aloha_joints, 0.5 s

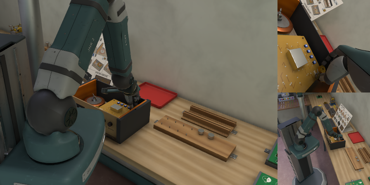R joints -75 35 127 -26 -11, 184 491 88, 15 9 -98, 10 99 11, 16, tips 16 27 124, 15 72 125, 6 44 72. Torso joints 649. Base. Camera 335 -534 722, -12 87 -48, 99 16 5
[-1.307, 0.614, 2.216, -0.455, -0.201, 0.16, 0.016, 0.027, 0.124, 0.015, 0.072, 0.125, 0.006, 0.044, 0.072, 0.649, 0.000, 0.000, 0.000]

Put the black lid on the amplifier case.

[-1.307, 0.502, 2.232, -0.358, -0.200, 0.20, 0.015, 0.023, 0.124, 0.015, 0.071, 0.125, 0.006, 0.044, 0.074, 0.649, 0.000, 0.000, 0.000]
